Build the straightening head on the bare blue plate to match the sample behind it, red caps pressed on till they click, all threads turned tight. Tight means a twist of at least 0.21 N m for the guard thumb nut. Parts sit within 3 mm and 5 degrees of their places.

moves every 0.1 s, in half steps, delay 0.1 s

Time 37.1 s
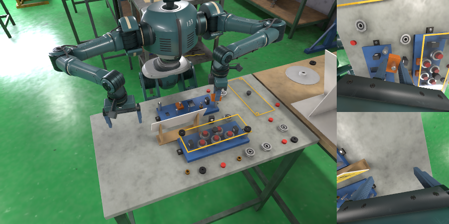C546 R453669398500600501401500483110e392618442 L550671438500600500500500400029e612614481

L473496515500538500500
L473496515500540500500
L470496517502540502500e488494490
L470496517502538502500
L470496517500538500500
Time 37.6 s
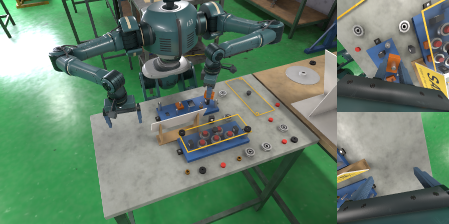C546 R453669398500600501401500483110e392618442 L542670443500600500465500406029e609614478

L470496517500538500500
L470496517500538500500
L470496517500540500500
L470496517500540500500
L470498517500538500500
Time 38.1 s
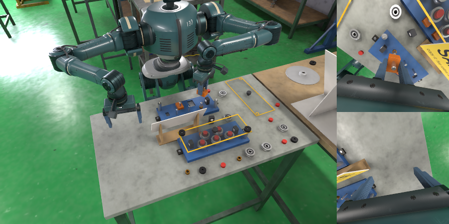C546 R453669398500600501401500483110e392618442 L535670447500600500435500424029e605614474

L471498515500538500500
L471498515500540500500
L472502517500540500500
L472522517500536500500
L475546514502532500500
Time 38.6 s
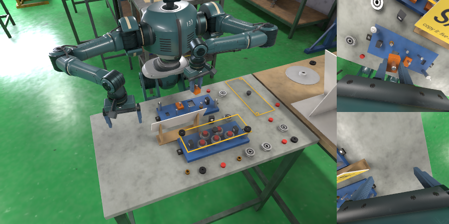C546 R453669398500600501401500483110e392618442 L527670451500600500412500452029e600614470

L484570509502522500500
L495580503e493540493
Re500502500 L500558502e498524498
L500528500
L500508500
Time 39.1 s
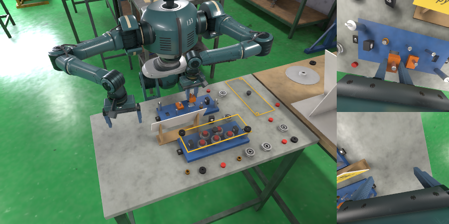C546 R453669398500600500401500483110e392617442 L524685453500600501406500466029e598622468

L500500500
hold
L500500500
hold
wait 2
L500504498
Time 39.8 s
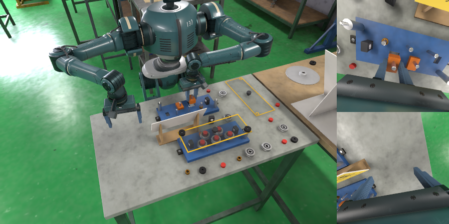C546 R453669398500600501401500483110e392618442 L524687453500600500406500466029e598623468

L500508498498502500500
L500514498
L500516500
L500520500
L500522500
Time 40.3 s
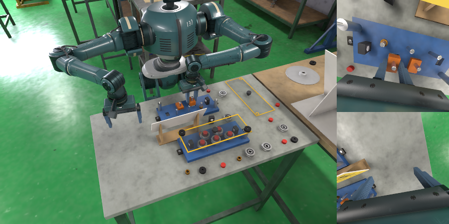C546 R453669398500600501401500483110e392618442 L524691453500600500406500467029e597625468

L500518500
L500510500
hold
hold
R512474502498506500500 L500502500500500500510
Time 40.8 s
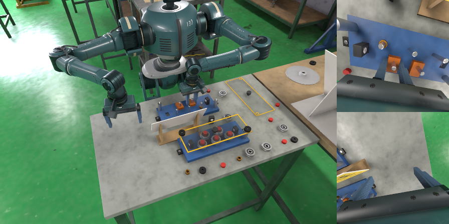C546 R453669398500600501401500483110e392618442 L524693453500600500406500467029e597627468

R525450507498512500460 L500496500500500500508
R548448513498522502460 L502474500
R566468518498532502460 L508446499500500500508
R576484520496538499460 L526426501500498500500
R576492520496540499460 L548420503
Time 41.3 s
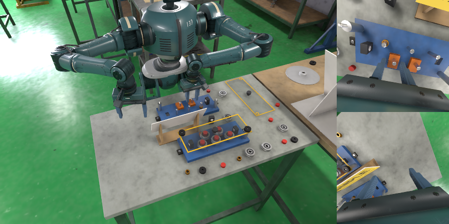C546 R466660401500600497400500505078e399614436 L526684453500600500406500466045e600622469

R576496520498538500460e551482465 L573432503502496500500
R578498520498538502461e555478465 L591452503502494500500
R578498520496538501500e559482466 L603472505500494500500
R576498520496538501500e563482469 L607482506500494500500
R576498520498538502500 L607486506500494498500
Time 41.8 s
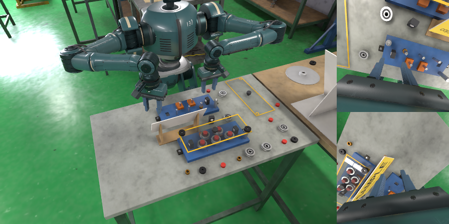C546 R484659406498600494406500535037e411611428 L546673454499600499407499463045e614617482

R576498520498538502500 L607488506502494498500
R576498520496538501500 L605488505500494498500
R574498520496538501500 L607488506500492500500
R574498520498538502500 L605486505500494500500e531496583
R576498520498538502500 L607486506500494498500
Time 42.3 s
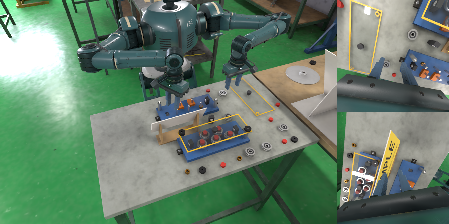C546 R503659411493600493424500565030e430606422 L574669455499600500410499457045e628618505

R576498520498538502500 L607486506500494498500
R574496520498538502500 L607488506500494500500
R576496520497538504500 L607488504502494500500
R576498520497538504500 L603490505502494498500
R575498522497538504500e585486514 L593498503500494498500
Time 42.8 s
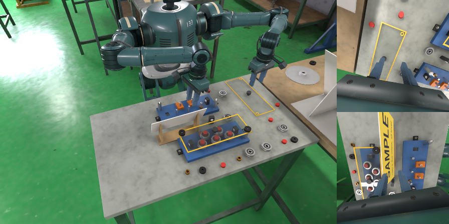C546 R523658416488599494450500587030e452603420 L602666456499600500412499453045e633619523

R573500522498538502500 L577506504500494498500
R576508520498538502500 L546512502
R574526520499536504500 L516514501
R556556514499528504500 L500510498498500500500
R537586511500518502500
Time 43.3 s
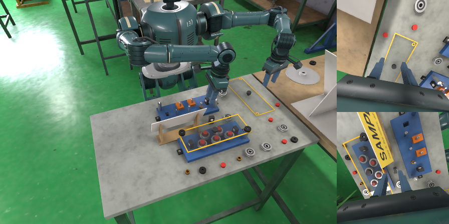C546 R542661421483599497481500598030e474603424 L615668456500600500413500450045e634620529

R518598503500510498500
R506590501
R500560498 L500500500
R498530500
R500510500
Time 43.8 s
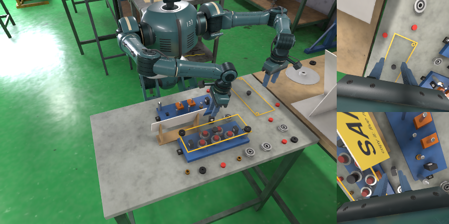C546 R545681422483599498487500599030e480614425 L615668456500600500413500450045e634620529

hold
hold
R500500500
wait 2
R500516502
R500530502
R500538502500498502500
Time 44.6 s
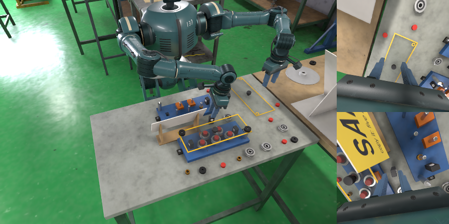C546 R545685423483599498487500599030e480616424 L615668456500600500413500450045e634620529

R500536500
R500534500
R500532500500502500480
R500520500
R500510500
